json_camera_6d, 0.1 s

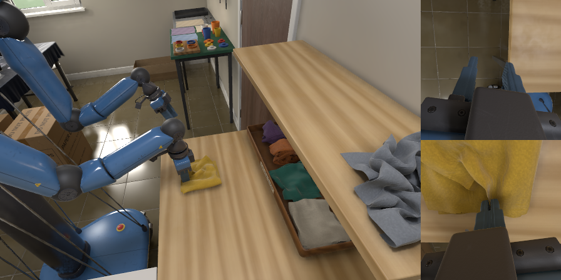R -94 139 847, 9 76 65, 35 59 -73, 2. L -168 -100 1033, 49 67 56, -2 65 -76, 40. Base. Camera 668, -8 -76 -65
{"right": {"position": [-0.094, 0.139, 0.847], "rotation": [0.933, -0.292, 0.210, 0.348, 0.586, -0.732], "gripper": 0.002}, "left": {"position": [-0.168, -0.100, 1.033], "rotation": [0.872, -0.357, -0.334, -0.024, 0.651, -0.759], "gripper": 0.040}, "base": [0.000, 0.000, 0.000]}

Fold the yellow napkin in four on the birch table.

{"right": {"position": [-0.094, 0.140, 0.848], "rotation": [0.936, -0.287, 0.204, 0.341, 0.588, -0.733], "gripper": 0.006}, "left": {"position": [-0.168, -0.100, 1.033], "rotation": [0.872, -0.357, -0.334, -0.024, 0.651, -0.758], "gripper": 0.040}, "base": [0.000, 0.000, 0.000]}
